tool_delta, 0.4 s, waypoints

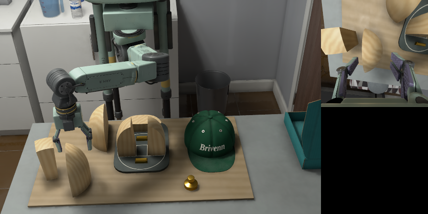R -316 936 1048, 0 100 0, 98 0 19, 84. Base. Camera 1898, -2 60 80, 100 4 0

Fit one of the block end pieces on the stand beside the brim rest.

R500499570501500500500
